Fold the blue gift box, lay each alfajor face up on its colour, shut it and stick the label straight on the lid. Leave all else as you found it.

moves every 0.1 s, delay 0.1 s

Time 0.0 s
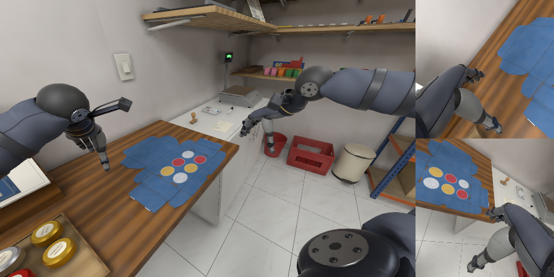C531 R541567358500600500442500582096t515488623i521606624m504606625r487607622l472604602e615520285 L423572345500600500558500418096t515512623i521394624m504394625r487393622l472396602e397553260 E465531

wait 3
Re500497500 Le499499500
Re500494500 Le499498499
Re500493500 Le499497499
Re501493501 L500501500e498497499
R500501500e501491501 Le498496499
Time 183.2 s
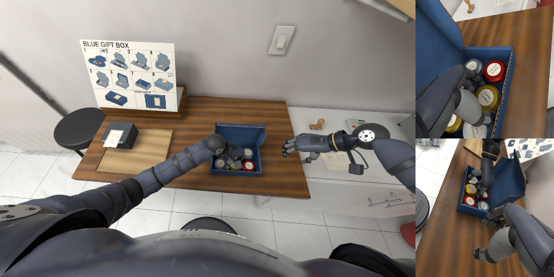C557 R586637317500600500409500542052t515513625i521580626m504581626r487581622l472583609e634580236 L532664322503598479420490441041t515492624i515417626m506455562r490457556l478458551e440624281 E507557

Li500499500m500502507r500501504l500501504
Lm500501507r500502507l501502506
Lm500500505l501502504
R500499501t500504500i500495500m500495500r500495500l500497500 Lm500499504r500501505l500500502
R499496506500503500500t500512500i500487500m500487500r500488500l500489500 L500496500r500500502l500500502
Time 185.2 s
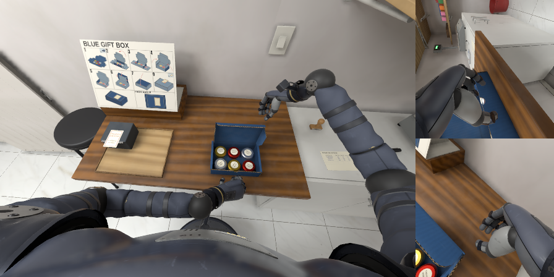C557 R555622359476594478476517596020t515529625i521564626m504565625r487566622l473567610e608595279 L527659300514565575402500519040t515491624i515415626m506456574r490460566l479461560e417622272 E507557

R458505500496509503500 L500500501500500500500
R462505498497507502500
R471504497499505501500
R481503497
R491501498
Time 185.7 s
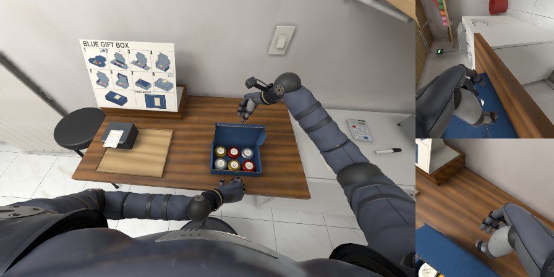C557 R536624359469592476489521597021t515529625i521565626m504565625r487566622l473567610e599599283 L527660300515564575402500519040t515491624i515415626m506456574r490460566l479461560e417622272 E507557

hold
hold
hold
hold
Lt500503500i501497500m500500504
Lt500509501i502490501m499498521r500502511l500501504
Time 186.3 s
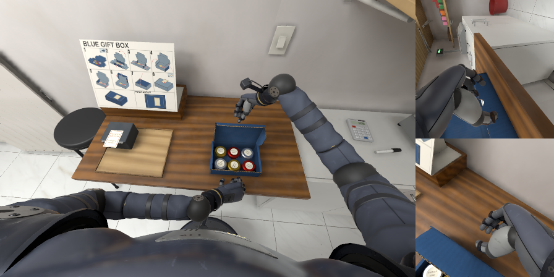C557 R534624358469592477489521597021t515529625i521564626m504565625r487566622l473567610e598599284 L527659300515564575402500519040t515491624i515415626m506456574r490460566l479461560e417622272 E507557

Lt500516500i504485500m498477542r498488541l501500525
Lt501517498i505487499m498445543r495461553l497476545
Li504490498m499448526r497436538l492441537
Lm500467507r500454514l492439514
Lm500484500r502477500l497465497
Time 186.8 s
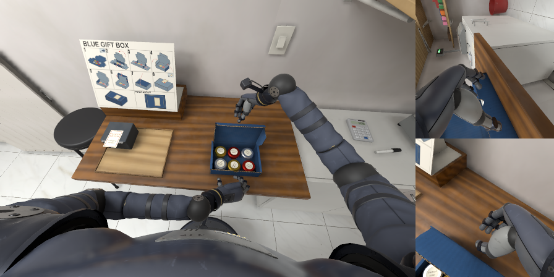C557 R534624358469592477489521597021t515529625i521565626m504565625r487566622l473567610e598599284 L527660300515564575402500519096t515511623i521396625m504405626r486411624l473420610e417622272 E507557

Lr501488498l500489495
Ll500494497
L500504503l500496498
L500508507
L500511511
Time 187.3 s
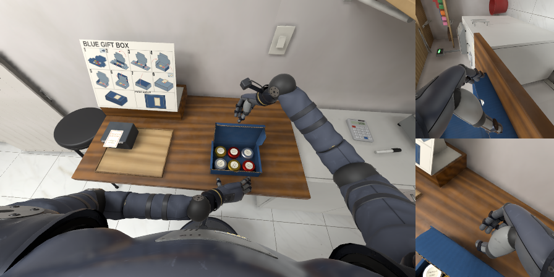C557 R534624358469592477489521597021t515529625i521564626m504565625r487566622l473567610e598599284 L527660301515564575402500519096t515512623i521394624m504394625r488393622l472396602e417622272 E507557

L500513513l500499500
R500500497 L501510511
R500500492 L501505507
R499501485498501500500 L500502503
R498501480496501500500t500497500i500503500m500503500r500503500l500503500
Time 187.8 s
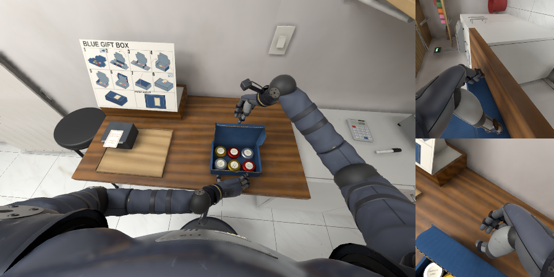C557 R534625356469592476489521597021t515529625i521565626m504565625r487566622l473567610e599600282 L527665306515564575402500519096t515512623i521394624m504394625r488393622l472397603e418621274 E507557

R498502477494500499500t500496500i500504500m500504500r500504500l500504500
R499504476493500499500t500495500
R498506476493500499500t500495500
R498507476493499499500t500493500i500502500m500502500r500502500l500503500
R497507476495499500500t500488500i500507500m500506500r500506500l500507500
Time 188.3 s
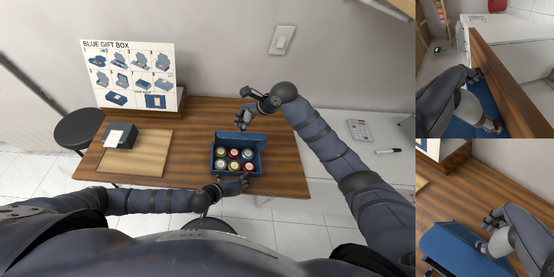C557 R533626345469590468490531595027t515527624i521568626m504569625r487569622l473571610e601602279 L527666306515564575402500519096t516512623i521394624m504394625r488393622l472397603e418621274 E507557

R497507475t500487500m500506500
R498505475503500500500t500488500 Lr499501500
R499503474507500501500t500491500
R499503474510500501500 Lr498501500
R499504474513500501500t500497501 Lr499500500
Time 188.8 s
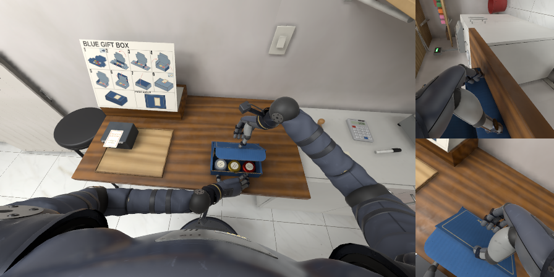C557 R532629331469590468490530595045t515515624i521575626m504575625r487575622l473578610e605605270 L527666306515564575402500519096t516512623i521394624m504394625r488393622l472397603e418621274 E507557

R498505475517500502500
R498506475519500503500t500502501
R499508477520500503500t499503500
R500510480520500502500t499504500
R499510486516500502500t500505500i500497500r500494500l500495500
